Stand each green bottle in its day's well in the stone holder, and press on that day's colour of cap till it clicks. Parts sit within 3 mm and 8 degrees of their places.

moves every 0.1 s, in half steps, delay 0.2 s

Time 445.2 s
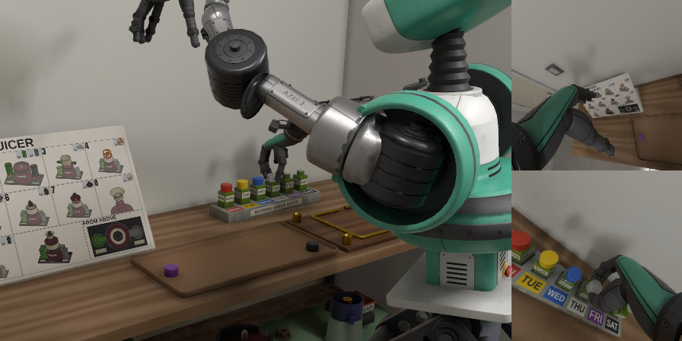C516 R521636721499600501436498577020t514530623i524565624m505565624r490543555l478542550e602570653 L462535601501600500587500451096t515512623i521394624m504394625r487393622l472396602e496537523

hold
R502514499t502519494i499492498m501492497
R502498499t500501500i500500501m500499500
R500496500t500499500i500500499m500500499
Rt500499500i500501500m499501500
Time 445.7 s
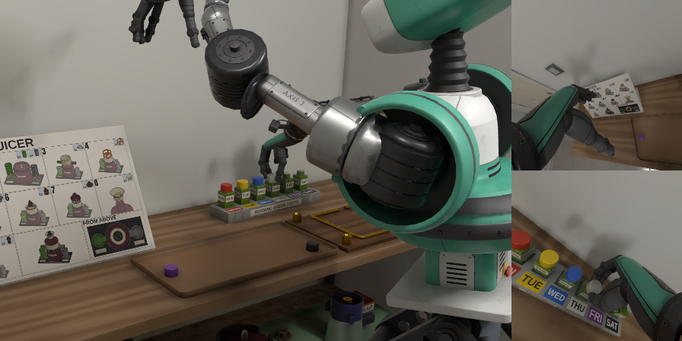C516 R521636721500600501436499577021t514530624i524566625m505566624r490543555l478542550e603570653 L461536602501600500587500451096t515512623i521394624m504394625r487393622l472396602e496537523

Rt500499500i500502500m500502500
R501494497t500498499i500502500m500503500
R502484499t501491500i500508500m501509501r500499504l501498502
R498472496t501492500i500508500l501498505
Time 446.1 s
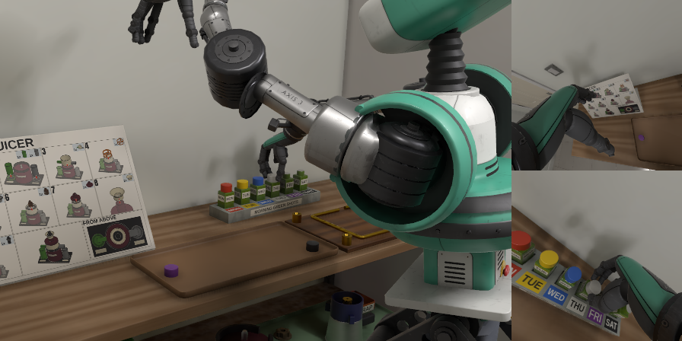C516 R521635721500600500436500577026t514526624i524568625m505568624r490543555l478542550e603569653 L461536602501600500587499451096t515512623i521394624m504394625r487393622l472396602e496537523

R488466472m501505501r500498507
R476466445i500501500m501500500r500499503l500501504e517480502
R465476419r500500502l501499504e514482502
R457486405r500500502l501499504e507488501
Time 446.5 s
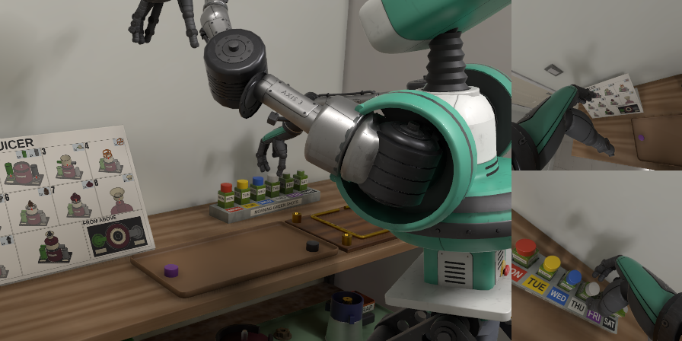C516 R519630717500600500436500577042t515519624i524576625m506576625r490541561l478540555e605568653 L461536602501600500587499451096t515512623i521394624m504394625r487393622l472396602e496537523

R455496397498498501500
R454502395i500500501r500500502
R454506395r500500502
R453508396
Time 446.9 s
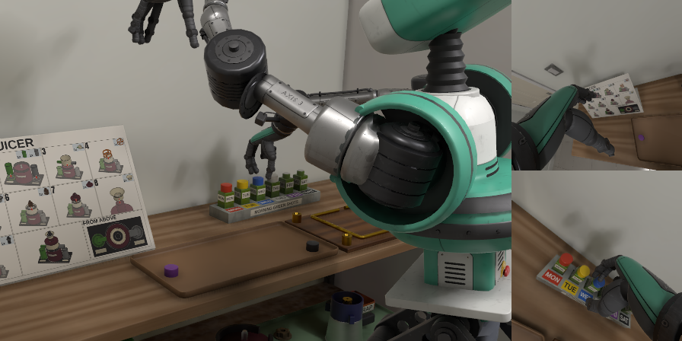C516 R512627701500600501436499577042t515518624i524575625m506575625r490541564l479539559e607565654 L461536602501600500587499451096t515512623i521394624m504394625r487393622l472396602e496537523

R454508398e463500499
R455510397e458498497
R455512397
R455514397
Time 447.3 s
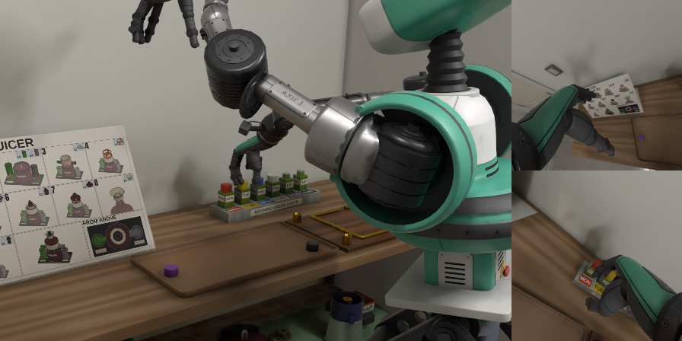C516 R501629677500600501436499577042t515518624i524575626m506575625r490541565l479539559e602566653 L461536602501600500587499451096t515512623i521394624m504394625r487393622l472396602e496537523

R455514397
R456514399e439506487
R456516399499500498500e434506482
R455516400e432510477
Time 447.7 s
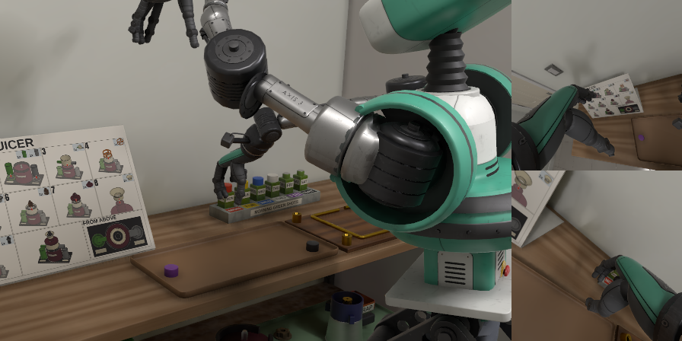C516 R491632656500600501436499577042t515518624i524575626m506575625r490541565l479539559e592567652 L461536602501600500587499451096t515512623i521394624m504394625r487393622l472396602e496537523

R455518400e429514472
R456518399e429514467
R456518399e429514463
R455518400e430516456
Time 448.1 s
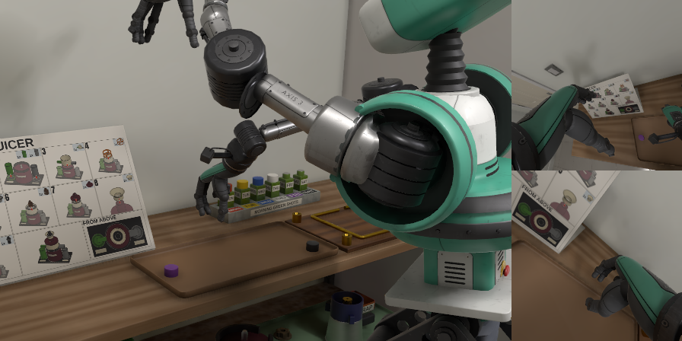C516 R482635635501600500436500577042t515518624i524575626m506575625r490541565l479539559e578569647 L461536602501600500587499451096t515512623i521394624m504394625r487393622l472396602e496537523

R455522400e429518449
R455522400e432518443
R458524402e435520439
R460522410e444518439
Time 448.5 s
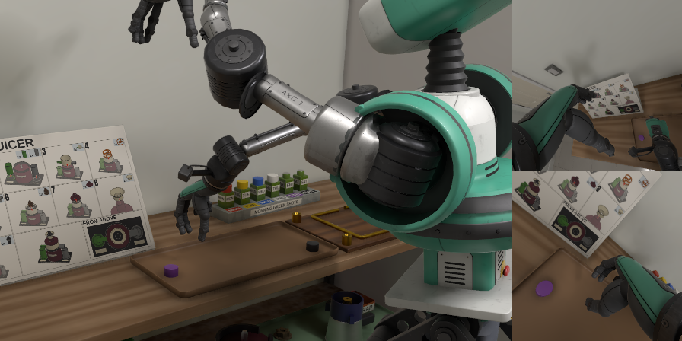C516 R473640614501600500436500577042t515518624i524575626m506575625r490541565l479539559e563572638 L461536602501600500587499451096t515512623i521394624m504394625r487393622l472396602e496537523

R472524433
R481516458
R493510481
R497504495
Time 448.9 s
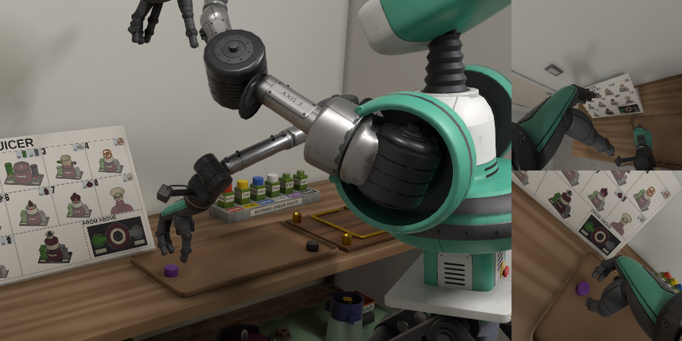C516 R466644599501600500436501577042t515518624i524575626m506575625r490541565l479539559e551576626 L461536602501600500587499451096t515512623i521394624m504394625r487393622l472396602e497537523

R500500500
hold
hold
R499512503i500498499
R496524505t500505500i499496499m500498500l500500499
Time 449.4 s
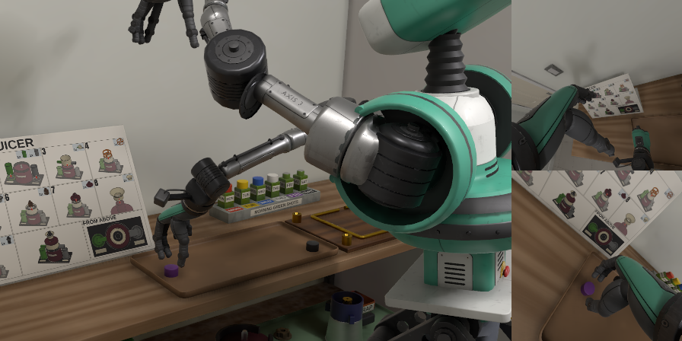C516 R465645597501600500436500577042t515518624i524575626m506575625r490541565l479539559e550577624 L461536602501600500587499451096t515512623i521394624m504394625r487393622l472396602e497537523

R497534504t500501501i500497500l500501500
R498532501t500506500i500493500m500493500l500500501
R500520500t500510500i500489500m500489500l500500501
R500506500t500512500i500490500m500489500
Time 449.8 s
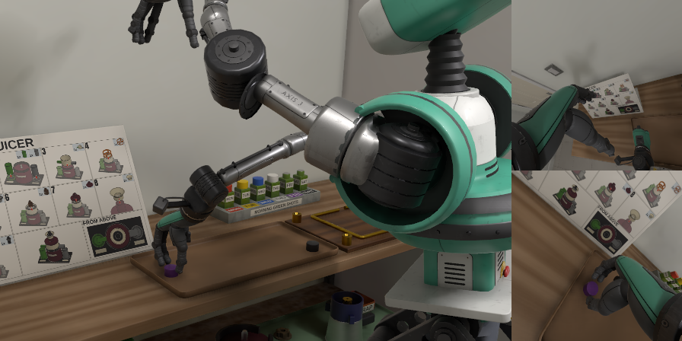C516 R464651597501600500436501577037t515520624i524571625m506573625r490541565l479539559e550579623 L461536602501600500587499451096t515512623i521394624m504394625r487393622l472396602e497537523

Rt500506500i500498500m500496500
R502498499t501502499i499498499
R503488501t501510497i499494498m500496498r500500499l501500498
R506474511t502517495i498489497m500492497r500500497l501500497
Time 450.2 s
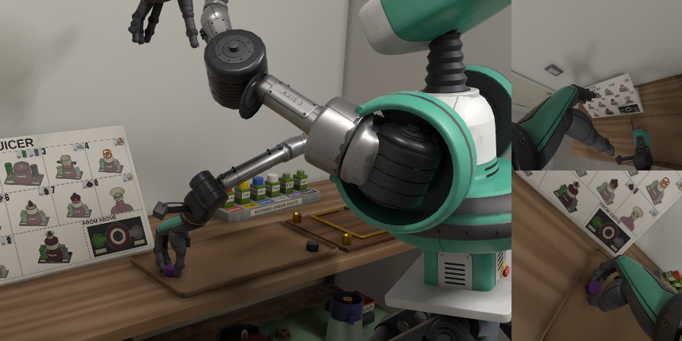C516 R464652597501600500436500577024t515526625i524566626m506564626r490541566l478539560e550581622 L461536602501600500587499451096t515512623i521394624m504394625r487393622l472396602e497537523

R518464538t502521494i498488497m499491497e524474537
R535460567m499492497r500500497l501500497e544468558
R547464590m499492497r500500497e561470570
R552468599l501500498e570474570
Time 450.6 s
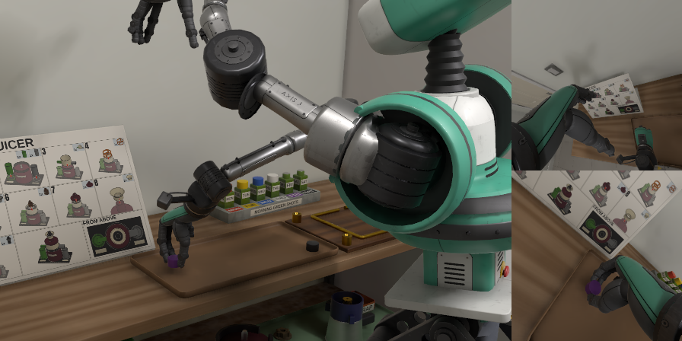C516 R466647602501600500436500577022t515527624i524565626m506563625r490541563l479539557e552578626 L461536602501600500587499451096t515512623i521394624m504394625r487393622l472396602e496537523

R552472604r500500497l500500498e577478566
R552472604e580478558
R553476606i499488496r500501497l500500498e582480550
R553476606e580480542
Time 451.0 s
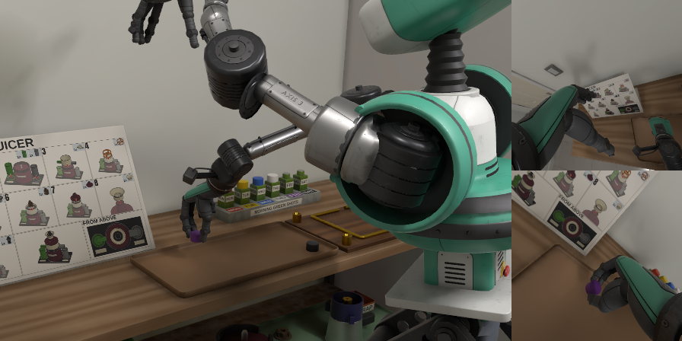C516 R477640623500600500436500577022t515527624i524565626m505563625r490540560l479539554e566573640 L461536602501600500587499451096t515512623i521394624m504394625r487393622l472396602e496537523

R554480605e579484535
R554482605r500501498l500501499e578486529
R553482606e577486523
R553480606e575488518
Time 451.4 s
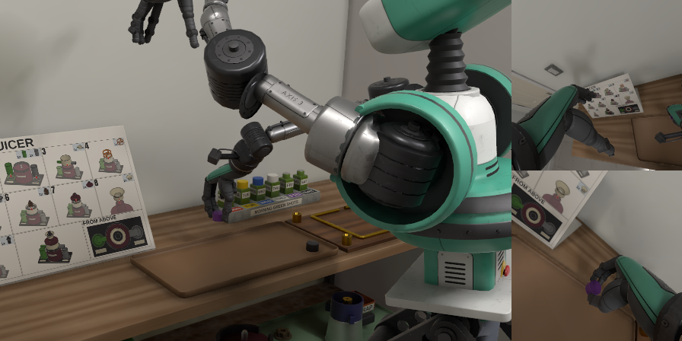C516 R488636645500600500436500577021t514527624i525564625m505563625r490541557l479539553e582569649 L461536602501600500587499451096t515512623i521394624m504394625r487393622l472396602e496537523

R553482606r499501499l500501499e567490512
R554484607e561490509
R552484608
R554484607
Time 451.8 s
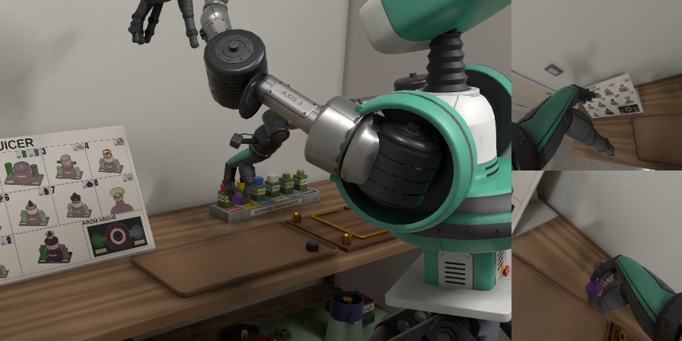C516 R499632667501600500436500576021t514527624i525564625m505563625r490542556l478541551e597567653 L461536602501600500587499451096t515512623i521394624m504394625r487393622l472396602e496537523

R554486607
R554486607
R554488607
R554488607
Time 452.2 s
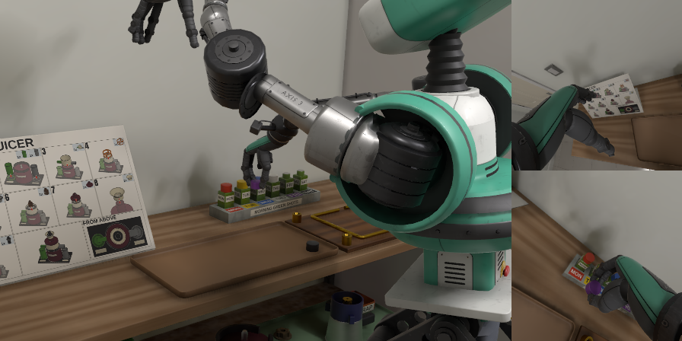C516 R510629689501600500435501576021t514527624i525564625m505563625r490543556l478541551e608565654 L461536602501600500587499451096t515512623i521394624m504394625r487393622l472396602e496537523

R554492607e511494499
R554494607503500501500
R554496607
R550502600
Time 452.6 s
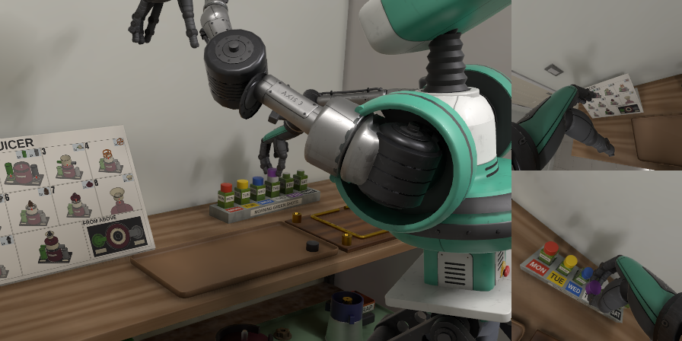C516 R521628711501600499435501576021t514527624i525564625m505563625r490543556l478541551e612565654 L461536602501600500587499451096t515512623i521394624m504394625r487393622l472396602e496537523

R537510575502502499500
R524514546
R511510521
hold
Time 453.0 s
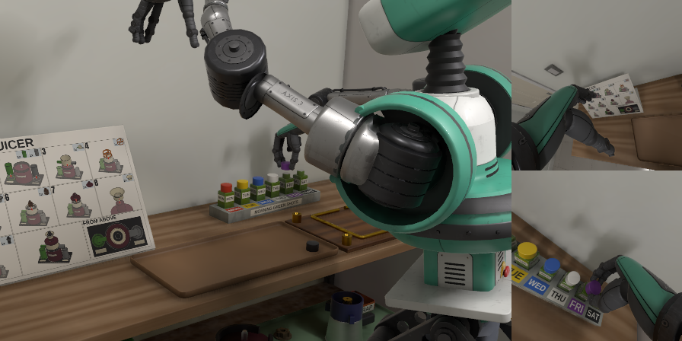C516 R530629729500600500436500577021t514527624i525564625m505563625r490543556l478541551e608567654 L461536602501600500587499451096t515512623i521394624m504394625r487393622l472396602e496537523

hold
hold
hold
R496506500
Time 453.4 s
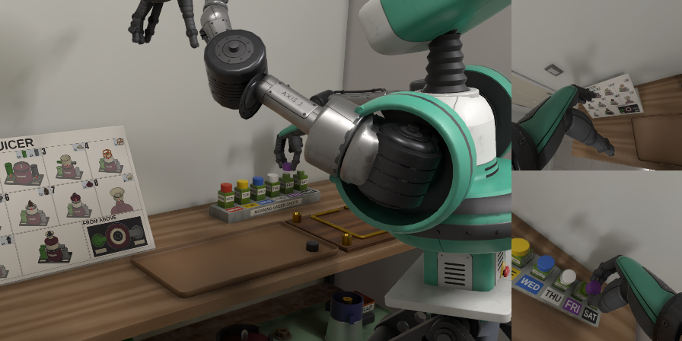C516 R531630730500600500436500577021t514527624i525564625m505563625r490543556l478541551e607567654 L461536602501600500587499451096t515512623i521394624m504394625r487393622l472396602e496537523

R494512501
R496516500
R498518501t503524492i497486496m500490496l500501500
R500520500t505535485i496480492m500485492
R499520498t505537484m500484492
